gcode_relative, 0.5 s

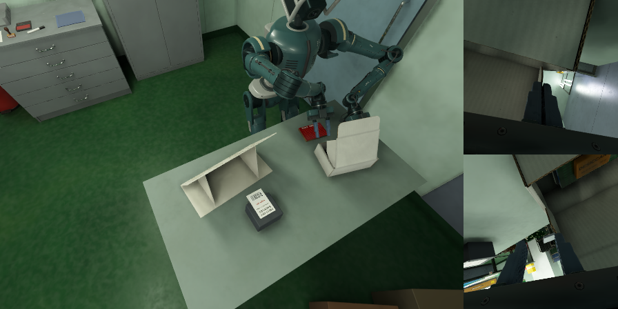R 439 -36 166, 78 -16 -61, 33 92 19, 40. L 513 192 112, 93 -11 -36, 10 99 -4, 2. Base. Camera 868 -707 988, -50 23 -83, 41 91 1

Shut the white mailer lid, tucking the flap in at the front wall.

T1 G91 G1 X33.8 Y-29.4 Z84.3 A21.2 B17.6 C-22.0 S47.2
T2 G91 G1 X0.7 Y0.2 Z0.2 A-0.1 B0.1 C-0.3 S0.0
